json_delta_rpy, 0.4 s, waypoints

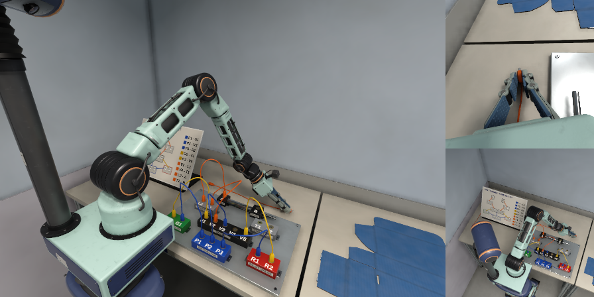R 550 -327 23, 25 -67 -70, -94 -35 0, 14. Base. Camera -251 -463 617, 80 46 -39, 51 -86 2

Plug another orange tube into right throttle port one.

{"arm": {"position": {"x": 2.4, "y": -3.8, "z": 27.5}, "rotation": {"roll": 0.2, "pitch": 0.0, "yaw": 0.2}, "grip": 0.04}, "base": {"forward": -0.1, "left": 0.1, "turn_left": 0.0}}
